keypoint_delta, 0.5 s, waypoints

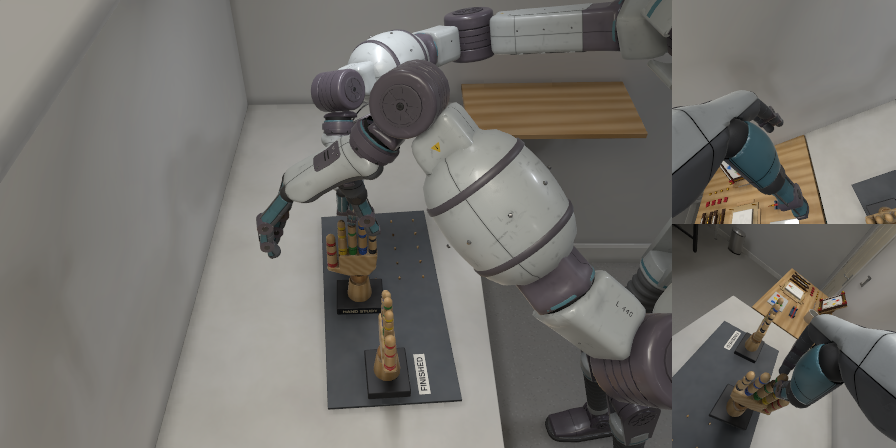R -18 921 986, -2 100 -1, -3 -1 -100, 3, tips 22 42 153, 24 74 155, 9 56 79. L -53 648 655, 0 100 0, 99 0 13, 119, tips 22 14 152, 30 -130 154, 6 -130 154. Base. Camera 1215, -4 69 72, 100 5 0

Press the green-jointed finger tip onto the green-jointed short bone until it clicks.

R500506500500500496500500504t502511497i502488496m500500500 L501499500500499501500500501 B500500500
